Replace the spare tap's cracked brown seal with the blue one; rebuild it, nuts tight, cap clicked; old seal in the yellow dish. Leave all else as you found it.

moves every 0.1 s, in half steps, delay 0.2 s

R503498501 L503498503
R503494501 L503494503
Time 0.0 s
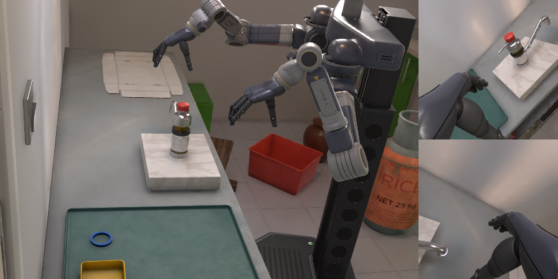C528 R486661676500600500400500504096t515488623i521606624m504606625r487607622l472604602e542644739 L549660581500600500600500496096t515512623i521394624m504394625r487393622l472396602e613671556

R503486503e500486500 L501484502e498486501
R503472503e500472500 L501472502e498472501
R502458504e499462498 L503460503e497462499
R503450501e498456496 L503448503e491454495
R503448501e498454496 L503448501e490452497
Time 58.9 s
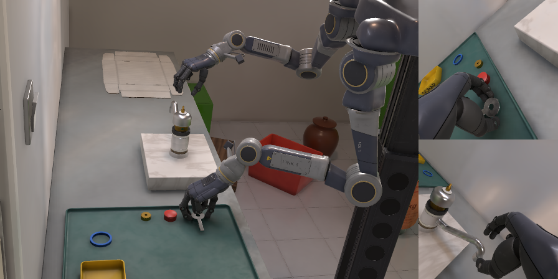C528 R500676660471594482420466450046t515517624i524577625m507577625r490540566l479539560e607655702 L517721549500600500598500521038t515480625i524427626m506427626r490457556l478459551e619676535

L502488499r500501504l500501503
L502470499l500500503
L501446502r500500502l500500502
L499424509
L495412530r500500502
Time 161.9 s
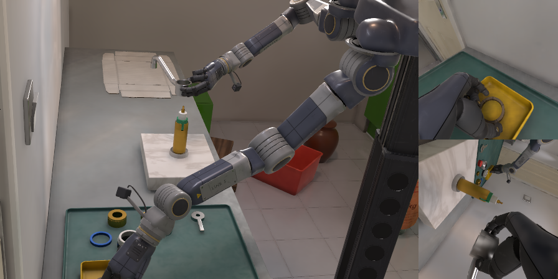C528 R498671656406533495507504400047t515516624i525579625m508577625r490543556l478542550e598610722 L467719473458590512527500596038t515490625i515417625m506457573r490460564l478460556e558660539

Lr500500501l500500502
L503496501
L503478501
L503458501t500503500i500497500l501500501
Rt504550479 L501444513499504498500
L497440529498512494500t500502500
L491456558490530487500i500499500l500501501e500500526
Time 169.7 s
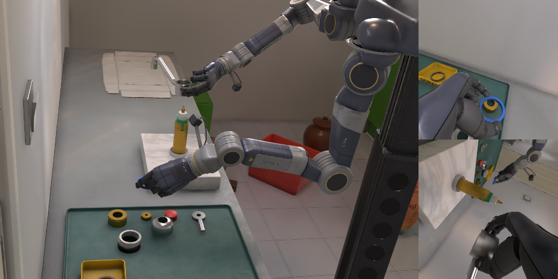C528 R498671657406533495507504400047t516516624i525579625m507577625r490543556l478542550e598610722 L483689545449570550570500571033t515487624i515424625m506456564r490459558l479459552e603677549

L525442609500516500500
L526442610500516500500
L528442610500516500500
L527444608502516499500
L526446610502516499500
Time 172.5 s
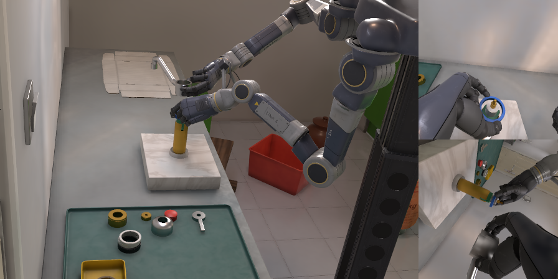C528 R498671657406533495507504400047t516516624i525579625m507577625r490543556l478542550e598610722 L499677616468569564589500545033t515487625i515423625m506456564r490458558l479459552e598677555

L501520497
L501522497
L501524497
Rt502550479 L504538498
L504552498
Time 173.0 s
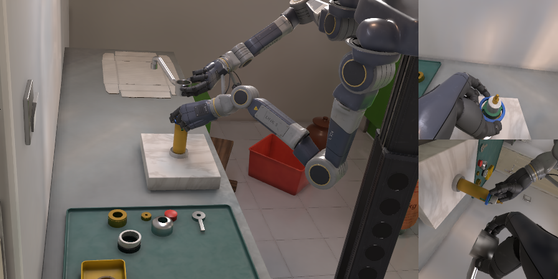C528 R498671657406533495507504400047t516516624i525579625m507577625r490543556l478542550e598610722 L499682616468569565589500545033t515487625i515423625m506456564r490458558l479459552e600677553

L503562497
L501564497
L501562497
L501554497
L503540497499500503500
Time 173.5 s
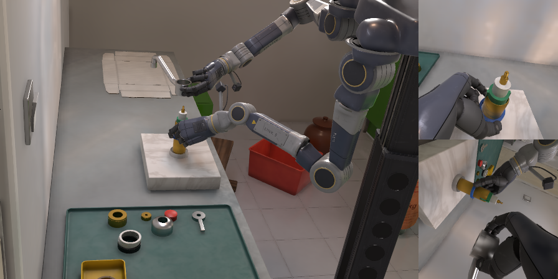C528 R498671657406533495507504400047t514516624i525579625m507578626r490543556l478542550e598610722 L499697616468569564589500545033t515487625i515423625m506456564r490458558l479459552e603677550

L503526497t501494500i500505500
L504514498500500500500t500498500i500502500
Lt500501500i500499500
Lt500502500i501498500
L501498497t500503500i500497500
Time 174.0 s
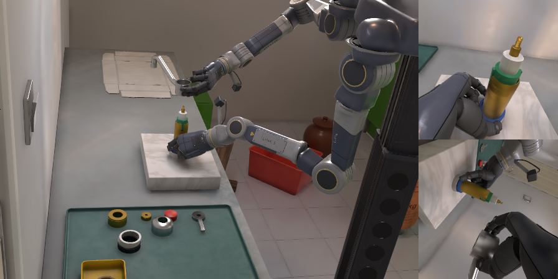C528 R498671657406533495507504400047t514516624i525579625m507578626r490543556l478542550e598610722 L499707616467569564589500545033t516488625i515423625m506456564r490458558l479459552e604677549

Lt500504500i500496500
Rt505549479i496472493 Lt500505500i500492500m500501504r500502503l500501503
Lt500501500i500496500m500500506r500503504l500501504
L507486486t500501500i500497500m500500506r500501506l500501503
L514470471m500500505l500500502
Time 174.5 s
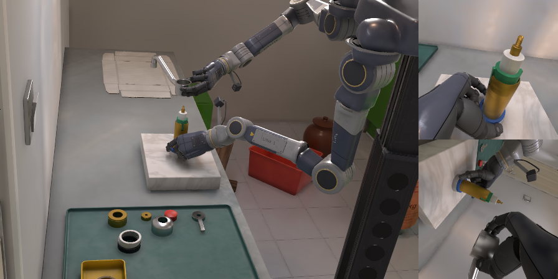C528 R498671657406533495507504400047t515516624i524579625m507578626r490543556l478542550e598610722 L499707616468569564589500545042t515493625i515415625m506456567r490459560l478460554e604677549

L515462448500498500500m500500504r500499503l500500502
L513460426500496500500t500499500r500500502
L499472403500490500500l501500502
L481490385502484499500r500500501
L471502376502482499500
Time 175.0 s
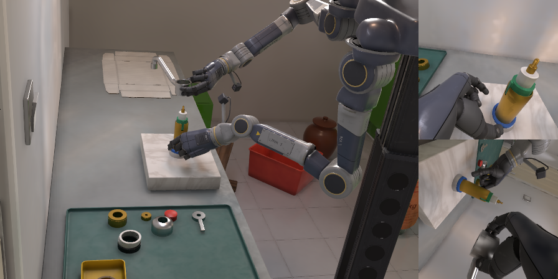C528 R498671657406533495507504400047t515516624i523579625m506577626r490543556l478542550e598610722 L501700606467570564589500546043t516493625i515414625m506456574r490460565l478460558e609678544

L466506371500480500500l500501501
L466508371500480500500
L466508371500480500500
L466508371500480500500
L466508371498480501500
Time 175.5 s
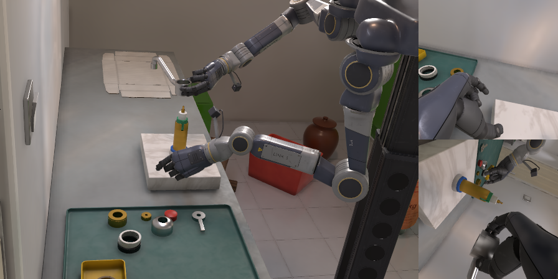C528 R498671657406533495507504400047t515516624i523579625m506577626r490543556l478542550e598610722 L493700572457569558580499560043t516493625i515414625m506456574r490460566l478461559e613677542

L466508371498480501500
L467508373500480500500
L470512378500480500500e441496531
L474518385500482500500
L481518413498486501500
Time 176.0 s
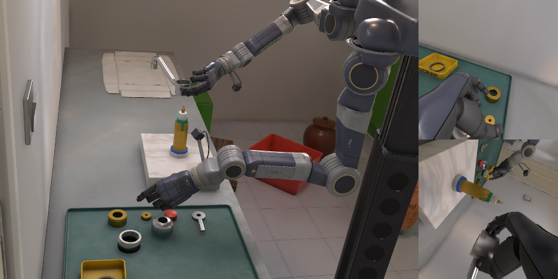C528 R498671657406533495507504400047t515516624i523579625m506577626r490543556l478542550e598610722 L484702537447570549567499574042t516493625i515414625m506456574r490460566l478461560e605678548

L489514437498490501500
L496508469
L500502489500498500500
hold
hold
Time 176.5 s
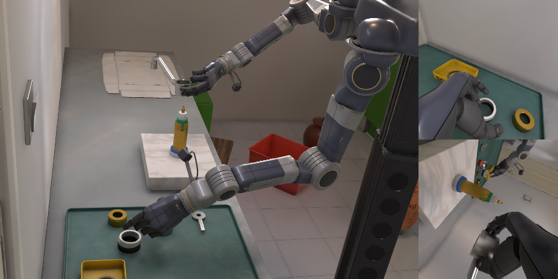C528 R498671656406533495507504400047t515516624i523579625m506577626r490543556l478542550e598610722 L479706516442570543559500581042t516493625i515414625m506456574r490460566l478461560e594676551

hold
hold
L503500501
hold
hold
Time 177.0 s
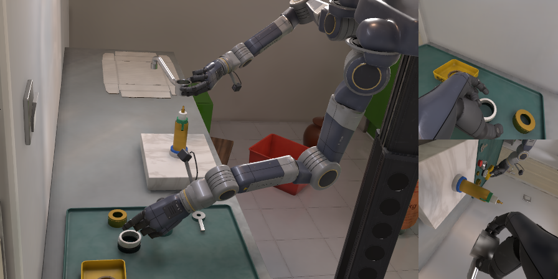C528 R498671656406533495507504400047t515516624i523579625m506577626r490543556l478542550e598610722 L478706516442570542559500581042t516493625i515414625m506456574r490460566l478461560e594676552

hold
L495510489
L489520479
L486530477
L491536482
L495532489
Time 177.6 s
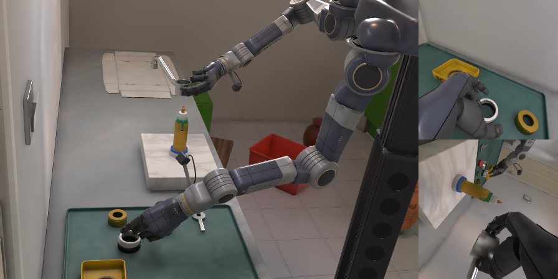C528 R498671657406533495507504400047t515516624i523579625m506577626r490543556l478542550e598610722 L477708514442570542559500581042t516493625i515414625m506456574r490460566l478461560e591676551

L500526496498500501500t500498500i500504500
L502514499t500490500i500511500
Rt503549479m499475491 Li500506500
Lt500497500i500505500
Lt500501500
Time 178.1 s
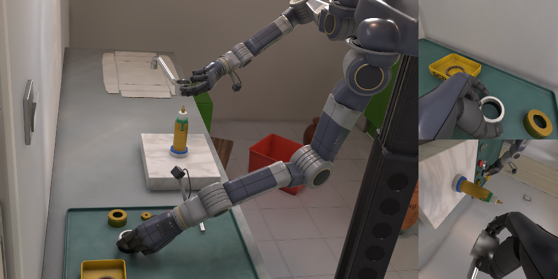C528 R498671656406533495507504400047t515516624i523579625m506577626r490543556l478542550e598610722 L475716512442570542559500581037t516489625i515419625m506456574r490460566l478461560e588675551

Lt500497499i501508499m500500498r500500498l501499498
Lt500494499m500500497r500500497
Lt500492499i500507499m500500497r500500497l501500497
Lt500491499m500500497r500500497l500500498
Lm500500497r500500497l500500498
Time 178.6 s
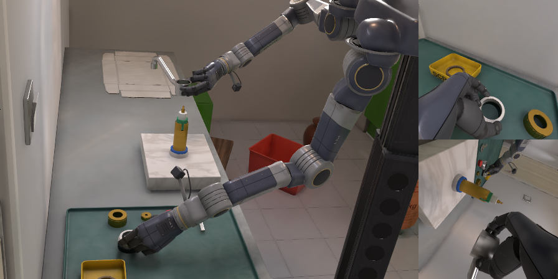C528 R498671656406533495507504400047t515516624i523579625m506577626r490543556l478542550e598610722 L475716512442570542559500581033t515488624i516423625m506456572r490460564l479461558e588675551

Lm500500497r500500497l500500498
L502496499t500493500i501508500m500500497r500500497l501499498
L503478501
L504458505i501508499m500500497r500499498l500499498
L508440525502502499500
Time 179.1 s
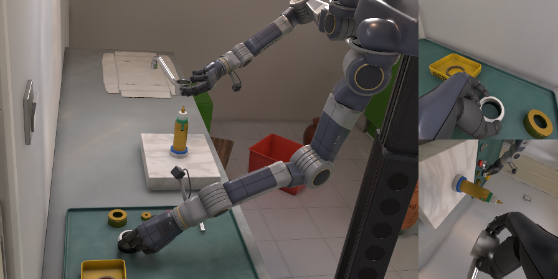C528 R498671656406533495507504400047t515516624i523579625m506577626r490543556l478542550e598610722 L475716512442570542559500581032t515487624i515423625m506456567r490460560l479460554e588675551

L513432549502506499500
L519432579500512500500t501492499r500499499
L524438600500514500500
L526442610501516502500
L527442614501516502500
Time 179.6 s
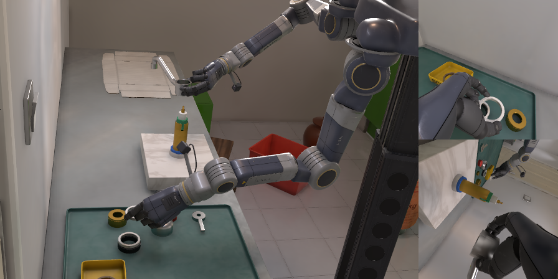C528 R498671656406533495507504400047t515516624i523579625m506577626r490543556l478542550e598610722 L479699525445570545563500577033t515487624i515423625m506456564r490459558l479459552e597677551

Rt502549479i499472493 L527442612500516500500
L524440611502516499500
L524442611502516499500
L527442612500516500500
L527440612500518500500
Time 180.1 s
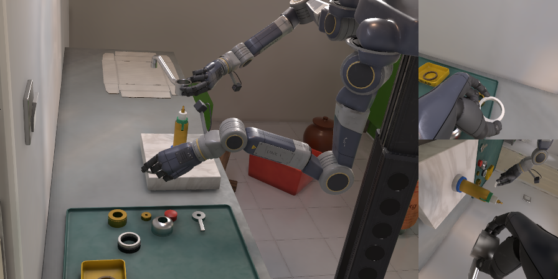C528 R498671657406533495507504400047t513516624i524579625m506578626r490543556l478542550e598610722 L485683557451570553573500568032t515487624i515423625m506456564r490458557l479459552e604677550

L527440612500518500500
L527444612500516500500
L527450612502516499500
Rt506549480i497474494 L527464612502516499500e479492539
L526482610500514500500e487492538
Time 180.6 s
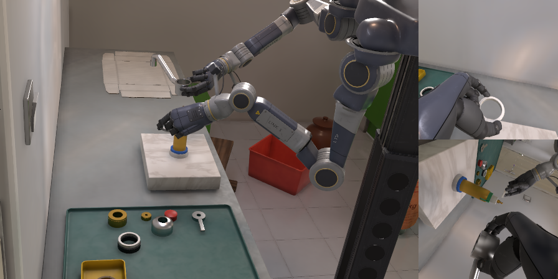C528 R498671657406533495507504400047t512516624i525578625m506578626r490543556l478542550e598610722 L492668588460570559583500556032t515487624i515423625m506456564r490458557l479459552e598676555

L523498599501514502500
L520512580501512502500
Rt507549480i497473494 L513532549502508499500
L509550522
L504554505
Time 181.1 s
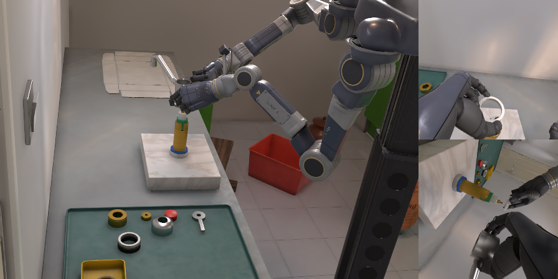C528 R498671657406533495507504400047t513516624i524578625m506578626r490543556l478542550e598610722 L498666615467569564589500545032t515487624i515423625m506456564r490458557l479459552e597675561

L502544499
L503524497
L503508497
hold
hold
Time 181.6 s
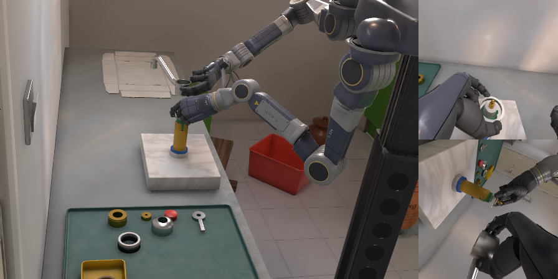C528 R498671656406533495507504400047t515516624i524579625m506577626r490543556l478542550e598610722 L499677617468569565589499545032t515487624i515423625m506456564r490458557l479459552e599676557

hold
hold
hold
L500496496
hold
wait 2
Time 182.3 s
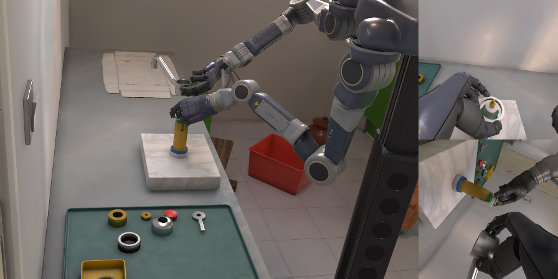C528 R498671657406533495507504400047t515516624i524579625m506577626r490543556l478542550e598610722 L499677617468569565589500545032t515487624i515423625m506456564r490458557l479459552e599676557

L503506497
L503514497
L503520497
L503524497
L503528497
L503536497
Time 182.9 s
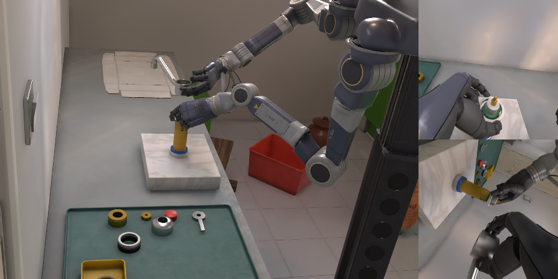C528 R498671657406533495507504400047t515516624i524579625m506577626r490543556l478542550e598610722 L499681616468569565589500545032t515487624i515423625m506456564r490458557l479459552e601676555

L502550499
L501566497
L503572497
L503568497
L503552497499500503500
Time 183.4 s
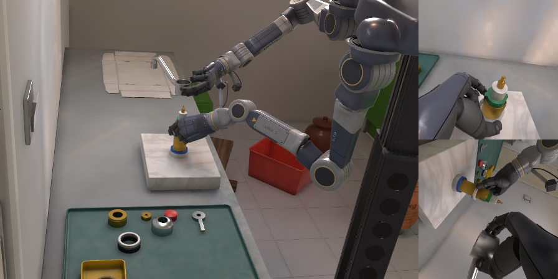C528 R498671657406533495507504400047t515516624i524579625m506577626r490543556l478542550e598610722 L499695616468569564589499545033t516487624i515423625m506456564r490458557l479459552e603677552

L501532497t499494500i500505500
L501514497500500500500t500498500i500502500
Lt500501500i500499500
Lt500502500i500498500
Lt500503500i500497500
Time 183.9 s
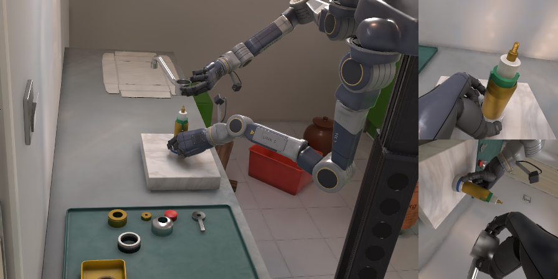C528 R498671657406533495507504400047t515516624i524579625m506577626r490543556l478542550e598610722 L499705616468569564590500545034t515488624i515423626m506456564r490458557l479459552e604677550

Lt500504500i500496500
Lt500505500i500492500m500501504r500500503l500500502
Lt500503500m500500506r500501504l500501503
Lm500500506r500501503
L502498499m500500505r500500502
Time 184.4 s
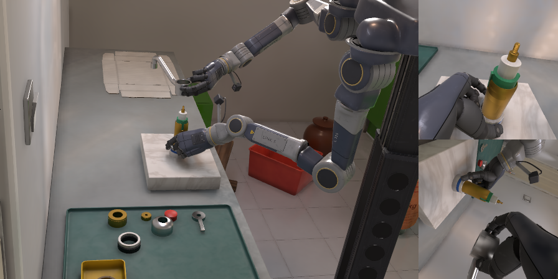C528 R498671657406533495507504400047t515516624i524579625m506577626r490543556l478542550e598610722 L499705616468570564589500545042t515493624i515415626m506457567r490459559l478459553e604677550

L503498501m500500504r500500502l500500502
hold
Lr500500502
Lr500500502l500500502
hold
R504494488501504502500 L505492491r500500502
R503484471501506502500 L509482481l501500501
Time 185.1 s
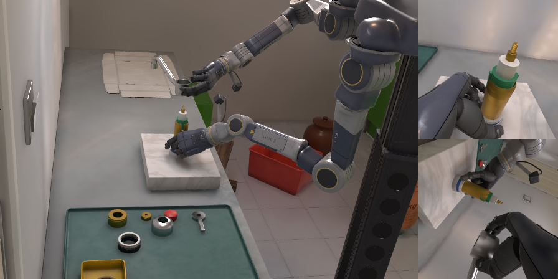C528 R498671657406533495507504400047t515516624i524579625m506577626r490543556l478542550e598610722 L499705617468569564589500545044t515494624i515413626m506456574r490459564l478460557e604677551

R506472441502512499500 L514468466l501501501
R507460413502518499500 L515454453
R509458395501520502500e516664444 L507446443499508498500
R509466395501522502500e493658419 L492444438499524498500
R505478401503522501500e473634403 L482444436500538500500
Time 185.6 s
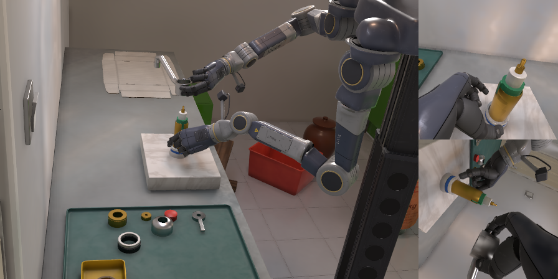C528 R499665642406533505496504400047t515516624i524579625m506577626r490543556l478542550e603635716 L501697609468570564590500544044t515494624i515413626m506456574r491459566l479461559e607677546

R504492414501520502500e473608398 L473442435503544501500
R504506425500516500500e485588400 L466438434503546501500
R504524446500512500500e501564419 L464436435501548502500
R505544470e518542449 L465436436499548503500
R505552487e525526472 L474448448499540503500
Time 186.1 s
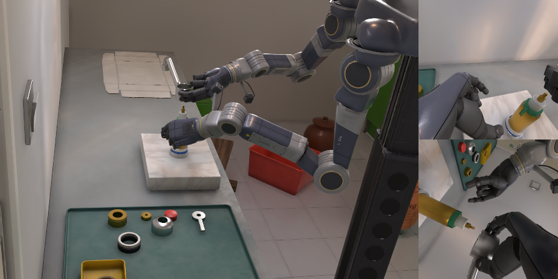C528 R500662621408533521479504402047t515516624i524579625m506577626r490543556l478542550e598660694 L496683593490569571599499515044t515494624i515413626m506456574r491459566l479461559e600677552

R505548496e524514484 L485464463500528500500
R504532498e516506491 L493480479500516500500
L499490492
hold
hold
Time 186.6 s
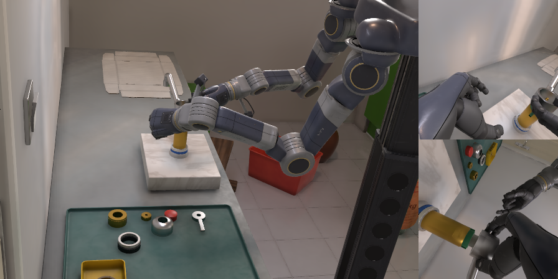C528 R500673617409533523477504403047t515516624i524579625m506577626r490543556l478542550e604667686 L490671581512569571599500484044t515494624i515413626m506456574r491459566l479461559e577670557

hold
hold
R503498501
R503498503 L503500501
hold
R503500501 L503500501
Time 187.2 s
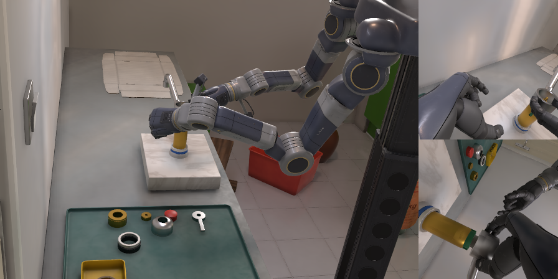C528 R500674617409533523477504403047t515516624i524579625m506577626r490543556l478542550e604667686 L490671581512569571599500483044t515494624i515413626m506456574r491459566l479461559e577670557

R502500499
hold
R502498499503500501500
R502504499505500507500
R504510498506500510500
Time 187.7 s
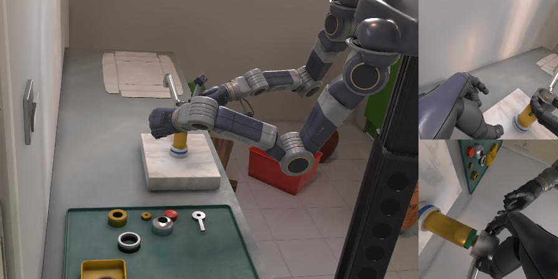C528 R500674617409533523477504403047t515516624i524579625m506577626r490543556l478542550e604666686 L490671581512569571599500483044t515494624i515413626m506456574r491459566l479461559e577670557

R506512498506500508500
R504510498t503550480i498472493
R502510499
R502510499
R503510501
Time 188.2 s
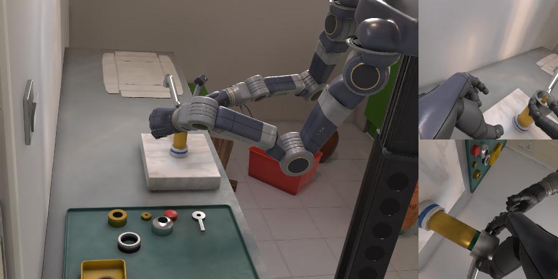C528 R500676617407528524477506403047t515516624i524579625m506577626r490543556l478542550e608669683 L490671581512569571599500483044t515494624i515413626m506456574r491459566l479461559e577670557

R503510501
R504508498
R504506498
hold
hold
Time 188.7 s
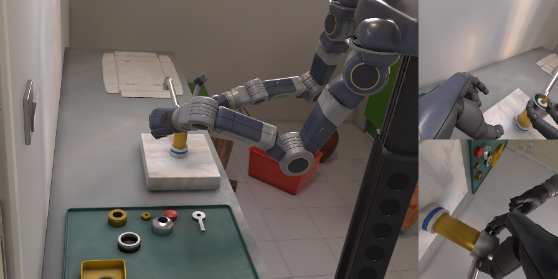C528 R500679617407528524477506403047t514516624i524579625m506577626r490543556l478542550e610669682 L490671581512569571599500483044t515494624i515413626m506456574r491459566l479461559e577670557

hold
R502516499 L501508482500492500500t499498500i500502500
R502534499 L497522462500482500500t500494500i501506500m500500498r500500498l500499498
R503550501 L493538436500468500500t500498500i500502500m500500501r500501500l500499500
R504558500 L491550415500458500500t500501500i500498500m500500501l500500501
R504560498 L490558402500452500500
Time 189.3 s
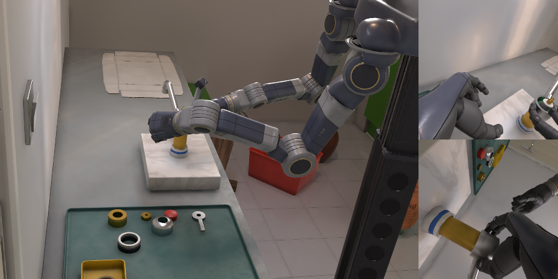C528 R500684617407528524477506403047t514516624i524579625m506577626r490543556l478542550e611670680 L489674577507569572599500490041t515492624i515416626m506456573r491459565l479461559e579671557

R502554499 L488562397500446500500
R503540501 L487564395500444500500
R503526501500500500500t503539488i497479496m500481494 L485566396500446500500
R502512499t501514498i499493499m500493498 L485564396500446500500
Rt500499500i500501500m500501500 L486562398498446501500
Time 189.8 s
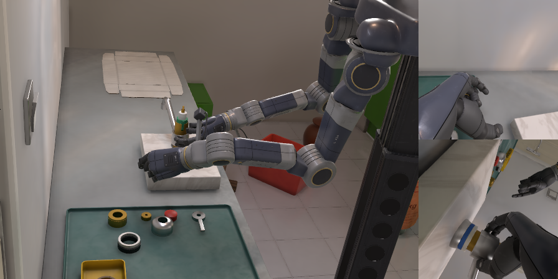C528 R500699617407528524477506403047t514516624i524578625m506577626r490543556l478542550e618674672 L484691548472569566592500540042t515493624i515414626m506456574r491460566l479461560e594676552

R503498501502500499500t499499500i501502500m500502500 L486554402498448501500e501500508
Rt499498499i501503500m500504500 L485544411500452500500
R503500501t499497499i500504500m500504500 L488530434500464500500
Rt500489499i500511500m500509500r500498503l500499503 L493518456498476501500
Rt500493500i500508500m500505500 L495506478
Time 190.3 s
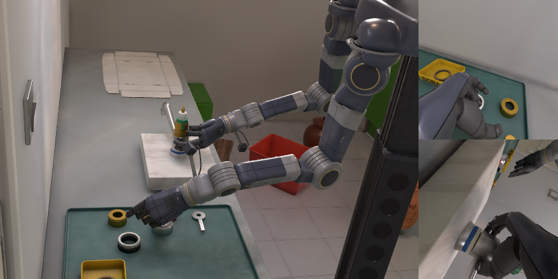C528 R500700617407528524477506403054t515512624i524581625m506580626r490543556l478542550e618674672 L479705523447569549567500574042t515493624i515414626m506456574r491460566l479461560e594676553

Rt501498501i500502500r500498507l501498506 L500500496500496500500
Ri500496500r500500504l500499503
Rt500503501r500500503l500500502
Rt500502500r500500502l500500502
hold
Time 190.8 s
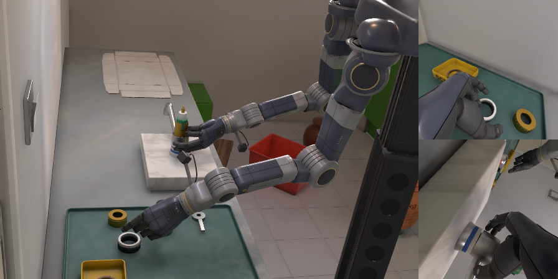C528 R500700617407528524477506403067t515505624i524588626m506587626r490541562l478540556e618674672 L478708516441569542558500581042t515493624i515414626m506456574r491460566l479461560e593676554

Rr500500502
Rr500500502l501500501
Rl501500501 L501496502
Rr500499501
Rl500499501
L502500499
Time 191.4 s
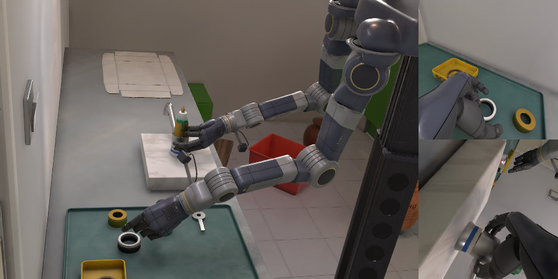C528 R500700617407528524477506403064t515507624i524586626m506587626r490541565l479540559e618674672 L478708516441569542558500581042t515493624i515414626m506456574r491460566l479461560e593676554

R512496497 L498506494
R527490493 L491514484
R548484491 L487526479
R567478490e541488522 L490536480
R572470501493504494500t500505500i500495500m500495500e529478549 L495538487
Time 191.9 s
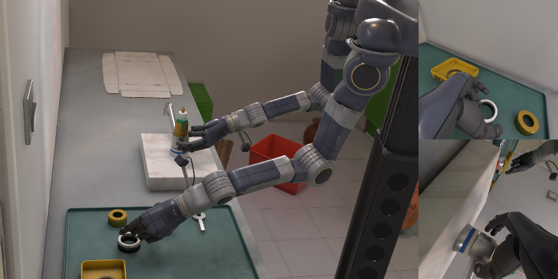C528 R504699616407528524477506403064t515507624i524586626m506587626r490540566l479539559e620674672 L476710514441569542558500581042t515493624i515414626m506456574r491460566l479461560e591675554

R564464524478510483500e510466578 L498530494498500501500
R545468531477510481500t500505500i500495500m500495500 L502520499
R522484517487506490500t500504500i500495500m500495500e505486524
R506496504t500504500e513502490
R505490513492504492500m500498499e517500495 Lt500494500i500506500
